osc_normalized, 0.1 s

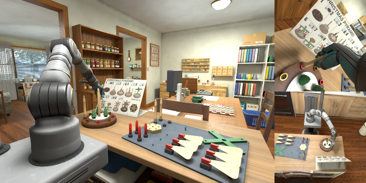R 537 346 986, 1 0 -100, 100 -1 1, 8, tips 14 29 105, 21 50 106, 5 49 106. Base. Camera -141 -425 1190, 82 54 -16, 55 -83 0

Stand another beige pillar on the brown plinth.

[-0.003, -0.003, -0.012, 0.000, 0.000, 0.000, 1.00, -0.006, -0.005, 0.000, -0.002, -0.007, 0.000, 0.000, 0.000, 0.000, 0.000, 0.000, 0.000]
